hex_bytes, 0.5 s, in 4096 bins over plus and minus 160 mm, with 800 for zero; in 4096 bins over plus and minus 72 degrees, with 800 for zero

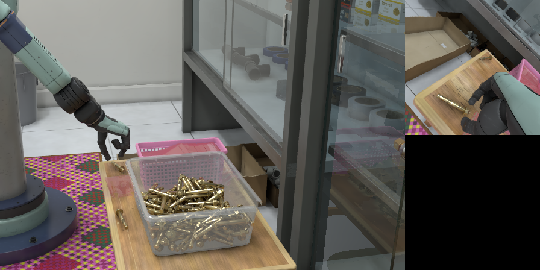R -238 650 1557, 2 100 7, 86 -5 51, 13, tips 15 26 124, 16 65 125, 6 43 74, -10 40 66, -21 39 59. Camera 706, 1 35 94, 100 -2 0

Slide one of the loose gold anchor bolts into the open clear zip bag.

8048108238067FD7F5DA38027C880C7F485E80B7FB8008088017FF8067FC7F3803
